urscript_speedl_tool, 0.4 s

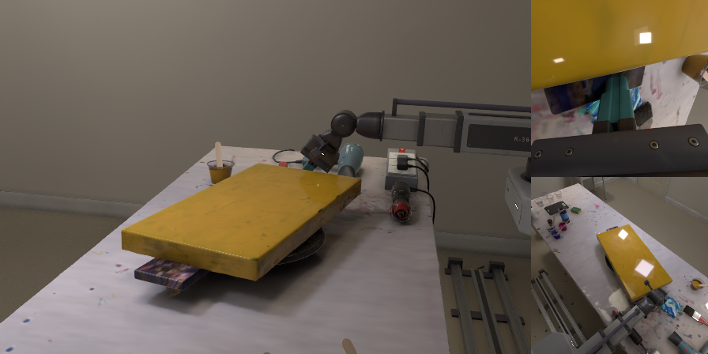R 120 489 1730, -56 82 11, -81 -57 12, 0. Base. Camera 567, 1 28 96, 100 -3 0

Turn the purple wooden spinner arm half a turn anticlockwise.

speedl(in_tool([-0.030, 0.192, 0.133, -0.03, 0.28, -0.48]), a=5)
rq_move(255)
set_base([0.000, 0.000, 0.000])
